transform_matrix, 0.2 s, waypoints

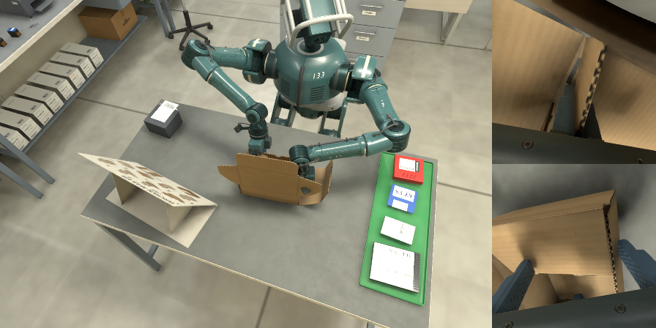R 441 -64 75, 31 12 -94, -94 -8 -32, 101. L 473 96 15, 1 3 -100, 33 -94 -2, 3. Base. Camera 1046 216 1059, -49 -28 -83, -37 93 -9
right matrix: 0.118 -0.942 0.313 0.441 -0.989 -0.084 0.120 -0.064 -0.087 -0.324 -0.942 0.075; gripper: 0.101
left matrix: 0.945 0.326 0.010 0.473 0.326 -0.945 0.029 0.096 0.019 -0.025 -1.000 0.015; gripper: 0.003
base: 0.000 0.000 0.000

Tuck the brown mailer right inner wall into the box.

right matrix: 0.120 -0.992 0.031 0.448 -0.987 -0.116 0.111 -0.057 -0.107 -0.044 -0.993 0.053; gripper: 0.100
left matrix: 0.950 0.313 -0.011 0.470 0.313 -0.948 0.052 0.097 0.006 -0.053 -0.999 0.002
